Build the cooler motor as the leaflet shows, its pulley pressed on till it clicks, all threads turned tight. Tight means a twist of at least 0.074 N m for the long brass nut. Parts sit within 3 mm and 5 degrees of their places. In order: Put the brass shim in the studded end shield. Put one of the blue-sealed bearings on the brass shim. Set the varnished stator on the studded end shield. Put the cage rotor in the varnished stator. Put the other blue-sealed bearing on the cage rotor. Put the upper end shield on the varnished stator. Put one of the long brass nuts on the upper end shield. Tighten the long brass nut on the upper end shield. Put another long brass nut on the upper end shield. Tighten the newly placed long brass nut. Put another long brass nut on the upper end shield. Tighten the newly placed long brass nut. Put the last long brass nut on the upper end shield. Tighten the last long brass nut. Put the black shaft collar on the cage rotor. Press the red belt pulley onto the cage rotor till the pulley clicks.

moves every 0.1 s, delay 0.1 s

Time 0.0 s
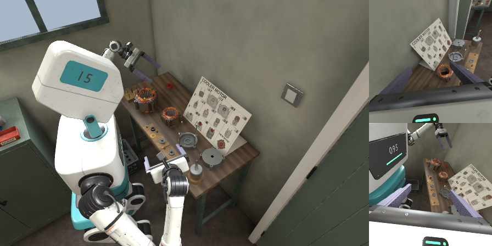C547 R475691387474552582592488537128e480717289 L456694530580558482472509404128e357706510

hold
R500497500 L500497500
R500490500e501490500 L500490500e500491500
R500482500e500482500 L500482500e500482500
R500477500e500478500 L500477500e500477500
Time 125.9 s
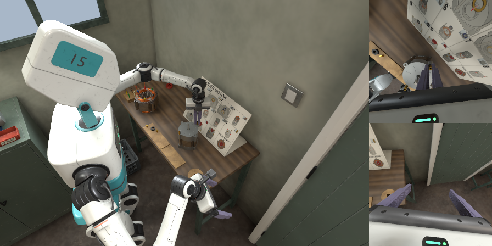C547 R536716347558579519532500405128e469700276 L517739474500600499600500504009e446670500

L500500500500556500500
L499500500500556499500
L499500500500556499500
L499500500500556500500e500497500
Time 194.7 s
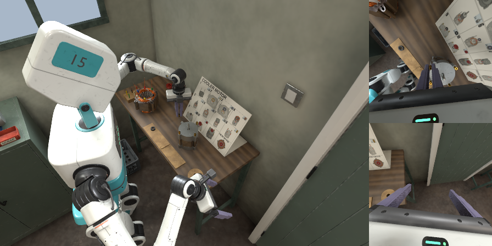C547 R536716347558579519532500405128e470701276 L492728478499600500598501521009e427664515

L504511499500496500500
L501510500
hold
hold
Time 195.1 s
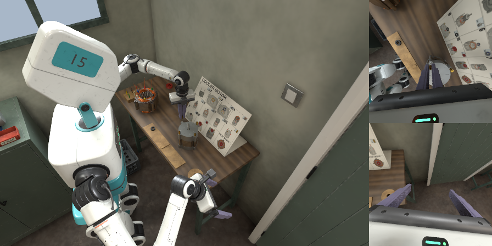C547 R536716347558579519532500405128e470701276 L495731477499600500596501529009e430666513

hold
hold
L500500500
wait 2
L500504500
L500509500
L500512501
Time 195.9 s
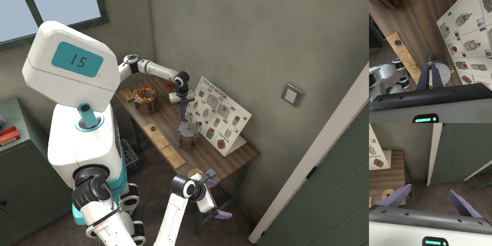C547 R536716347558579519532500405128e470701276 L495732477500600500596500529009e429666513

L500513500500500499500
L500511500
L500508500
L500507500
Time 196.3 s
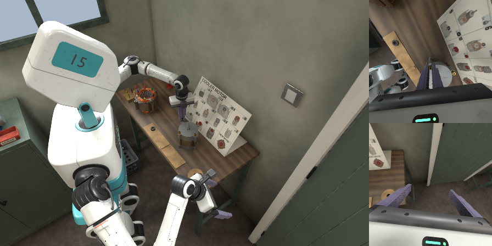C547 R536716347558579519532500405128e470701276 L495737477500600500596500529009e429668514

L500506500
hold
L500501500
hold
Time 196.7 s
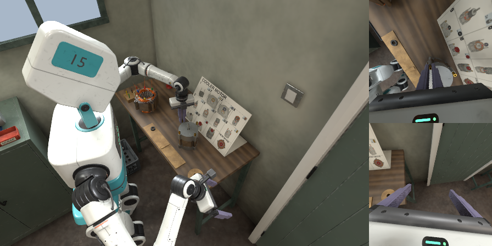C547 R536716347558579519532500405128e470701276 L495739477500600500596500529009e429669514

hold
L500501500501523500500
L500501500501546500500e501495500
L500501500500555500500
L500501500500556500500
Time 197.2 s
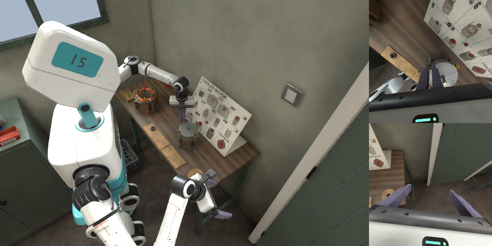C547 R536716347558579519532500405128e470701276 L495739477500600500599500486009e429668513

L499501500501556500500
L499501500501555500500
L499501500500555501500
L499501500500556501500
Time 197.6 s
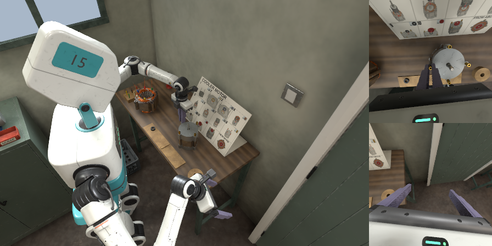C547 R536716347558579519532500405128e470701276 L495739477501600501564500423009e429668513

L499501500500556501500
L499501501500556501500e501496500
L499501501501556500500
L499501501501555500500
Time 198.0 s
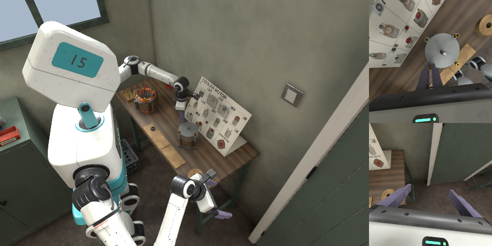C547 R536716347558579519532500405128e470701276 L495739477501600500475500403009e429668513

L499501501501555501500
L499501501501556501500
L499501501501556501500
L499501501501555500500
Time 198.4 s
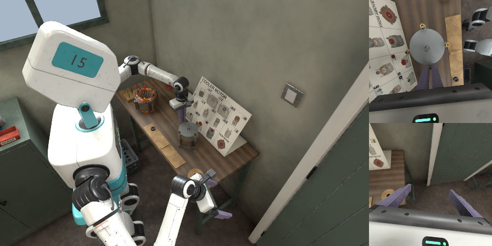C547 R536716347558579519532500405128e470701276 L495739477501600500411501454009e429668514

L499501501501555500500
L499501501501556501500e502498499
L500501501501556501500
L500501501501555500500
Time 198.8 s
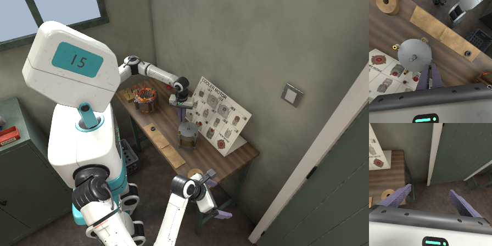C547 R536716347558579519532500405128e470701276 L495739477500600500406500535009e429668513

L500501501501555500500
L500501501501556500500
L500501501501556500500e499497501
L500501501501552500500
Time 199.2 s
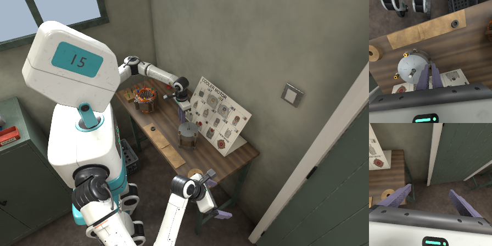C547 R536716347558579519532500405128e470701276 L495739477501600500463500593009e429668513

L500501501501536500500
L500501501500518500510
L500501501500506500509
hold
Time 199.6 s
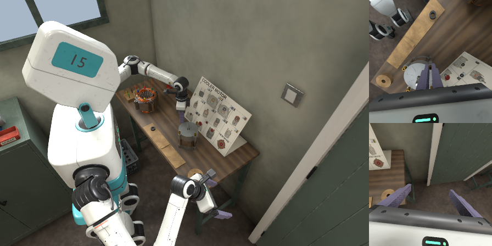C547 R536716347558579519532500405128e470701276 L495739477501600500508500600009e429668514

L500500500501500500500
L501499500
hold
hold
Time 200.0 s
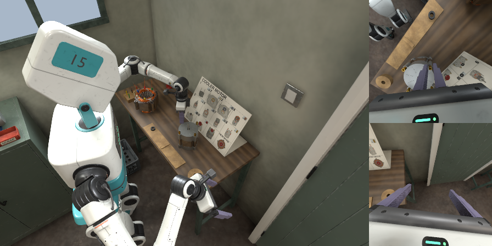C547 R536716347558579519532500405128e470701276 L495739477500600501508499600018e429668513

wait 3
L500500499500477500500
L500500500499453500500
L500500500499445500500
L500500500500445500500e501497500
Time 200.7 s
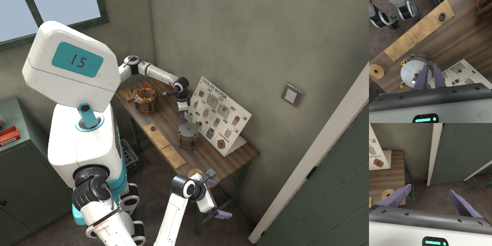C547 R536716347558579519532500405128e470701276 L495739477500600501484499599018e429668513

L500500500500444500500
L500500500500444500500
L499501500500444500500
L500500500500445499500
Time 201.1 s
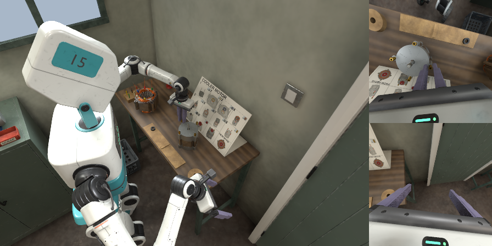C547 R536716347558579519532500405128e470701276 L495739477500600501416500554018e430668513

L500500500500445499500
L500500500500444500500
L500500500499444500500e501497500
L500500500500444499500
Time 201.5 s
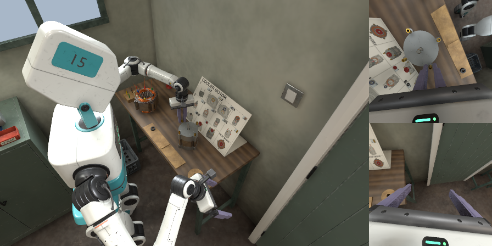C547 R536716347558579519532500405128e470701276 L495739477500600501407500464018e429668513

L500500500500444499500
L500500500500445500500
L500500500500445500500
L500500500500444499500
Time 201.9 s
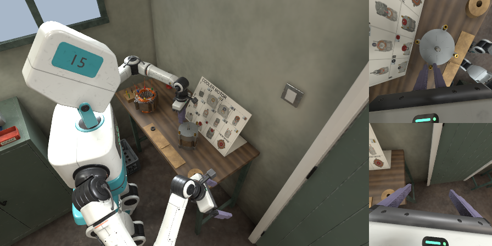C547 R536716347558579519532500405128e470701276 L495739477500600501464501407018e429668513

L500500500500444499500
L500500500499445500500e500499500
L500500500499445500500
L500500500500444500500
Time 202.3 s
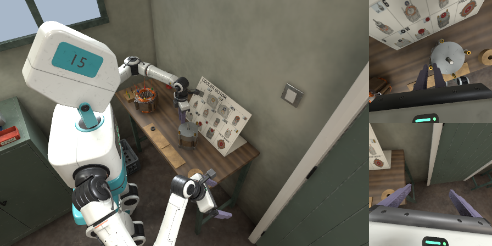C547 R536716347558579519532500405128e470701276 L495739477500600501536501407018e429668513

L500501500500444500500
L500500500500444500500e501497500
L500500500500444500500
L500499500500447500500
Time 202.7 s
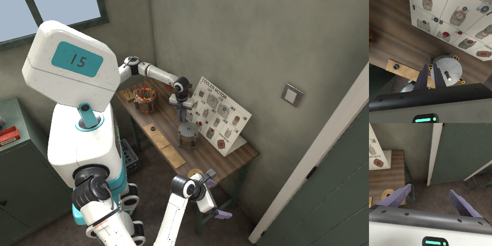C547 R536716347558579519532500405128e470701276 L495740478500600500597500474018e429668513

L500499500500456500500
L500500500500468500500
L500501500500483500500
hold
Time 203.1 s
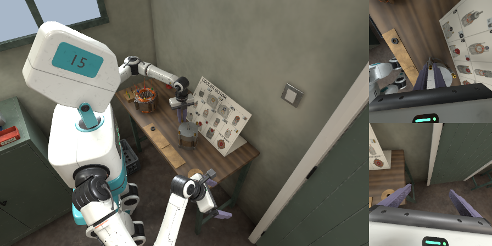C547 R536716347558579519532500405128e470701276 L495739477500600500592500539018e429668513

hold
L500500500500500500482
hold
hold
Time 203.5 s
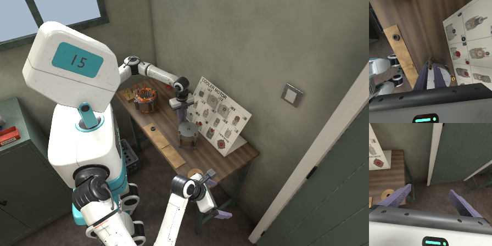C547 R536716347558579519532500405128e470701276 L495739477500600500590500543018e429669513

hold
hold
hold
L500500500500504500500
L500500500500524500500
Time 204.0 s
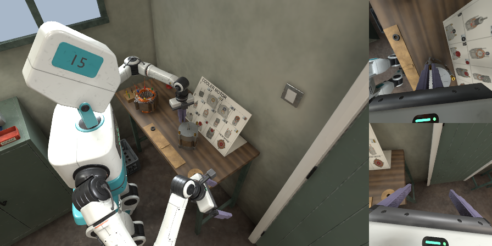C547 R536716347558579519532500405128e470701276 L495739477500600500590500543009e429669513

L500500500500544500500
L500500500500553500500
L500500500500555500500
L499500500501556500500e500498500
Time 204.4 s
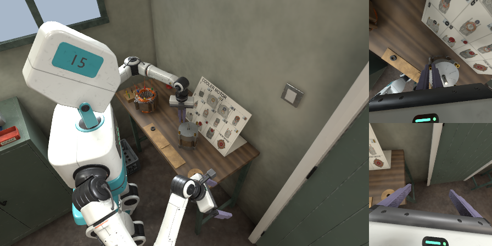C547 R536716347558579519532500405128e470701276 L495739477500600500598500480009e429669513

L499500500501556500500
L499500500500556500500
L499500500500556501500
L499500500501555501500e501496500
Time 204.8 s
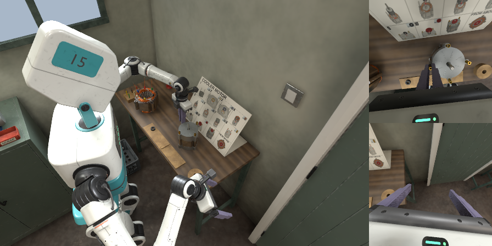C547 R536716347558579519532500405128e470701276 L495739477501600500550500413009e429669514

L499500500501555500500
L499500501500556501500
L499500501500556501500
L499500501501556500500
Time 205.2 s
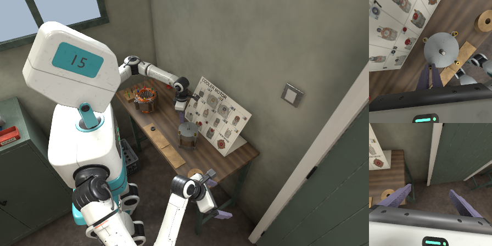C547 R536716347558579519532500405128e470701276 L495739477500600500469500405009e429668513

L499500501501555500500
L499500501501555501500
L499500501501556501500e500498500
L499500502501556500500
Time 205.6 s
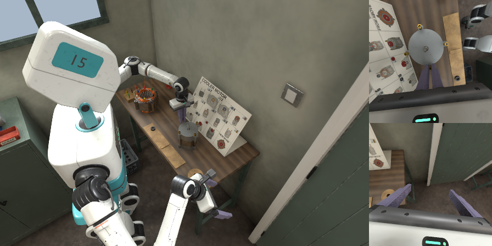C547 R536716347558579519532500405128e470701276 L495739477500600500414500450009e429669513

L499500502501555500500
L499500502501555500500
L500500502501556500500e501497500
L500500502501556500500
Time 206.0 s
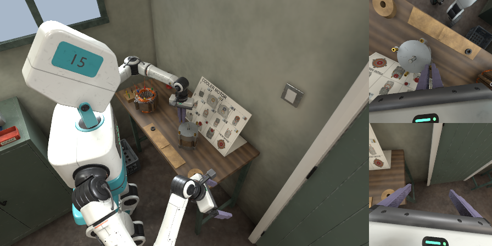C547 R536716347558579519532500405128e470701276 L495740477500600500409501540009e429668514

L500500502501555500500
L500500502501555500500
L500500501501554500500
L500500501501545500500
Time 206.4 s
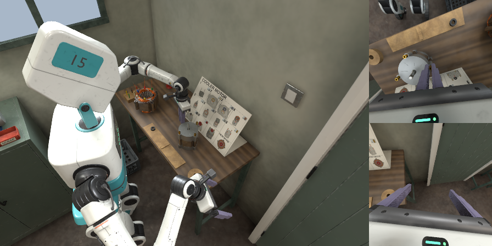C547 R536716347558579519532500405128e470701276 L495740477500600500459500591009e429668514

L501500501501532500510
L501500501501517500509
L501500501501506500500
L500500500
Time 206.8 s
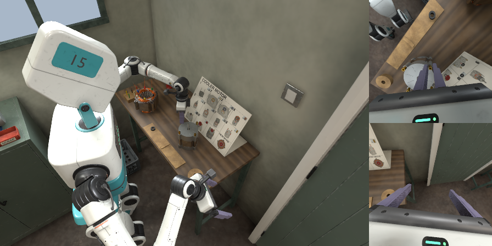C547 R536716347558579519532500405128e470701276 L495740477500600500508500600017e429668513

hold
hold
hold
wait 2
L500500500500477499500e499496501
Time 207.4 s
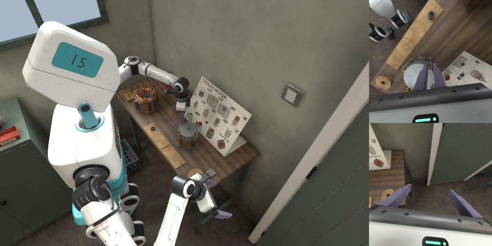C547 R536716347558579519532500405128e470701276 L495740477500600501509499600018e430668513

L500500500500453499500
L500499500499445500500
L500500500499445500500
L500500500500444500500
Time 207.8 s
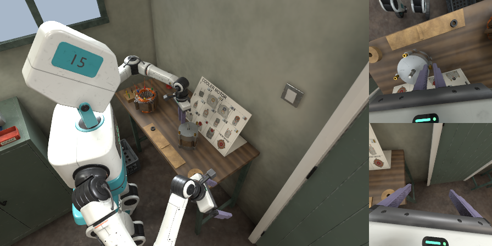C547 R536716347558579519532500405128e470701276 L495739477500600500446500584018e429668513

L500500500500444500500
L500500500500445499500e501497500
L500500500500445499500
L500500500500444499500
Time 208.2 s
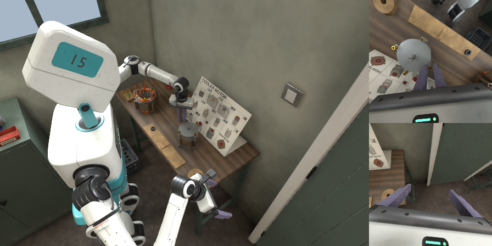C547 R536716347558579519532500405128e470701276 L495740478500600501401500517018e429668513

L500500500499444500500
L500500500499444500500
L500500500500444500500
L500500500500445500500
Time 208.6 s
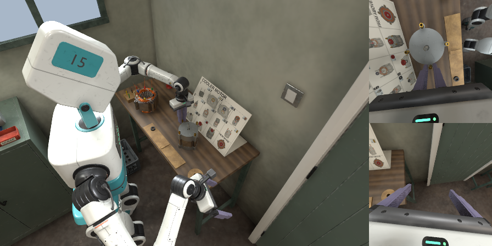C547 R536716347558579519532500405128e470701276 L495739478500600500422500438018e429668513

L500500499500445500500e501497500
L500500500500444500500
L500500500500444499500
L500500500500444499500
